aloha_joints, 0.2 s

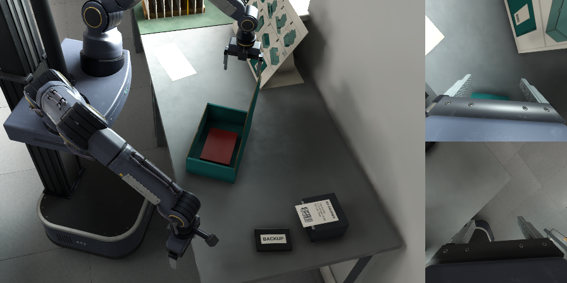R joints 33 51 9 66 -30 57 -1, 538 -464 834, 0 0 -100, -20 -98 0, 95. L joints -9 48 -24 79 -2 54 86, 558 265 892, 0 0 -100, 100 2 0, 110. Torso joints 524. Base. Camera 700 -1020 2037, -11 62 -78, 97 23 4
[-0.165, 0.837, -0.426, 1.373, -0.041, 0.936, 1.495, 1.00, 0.575, 0.890, 0.165, 1.154, -0.528, 1.001, -0.014, 0.87, 0.524, 0.000, 0.000, 0.000]

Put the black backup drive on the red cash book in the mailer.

[-0.165, 0.839, -0.426, 1.372, -0.041, 0.937, 1.496, 1.00, 0.575, 0.892, 0.165, 1.150, -0.528, 1.003, -0.015, 0.87, 0.524, 0.009, -0.030, 0.080]
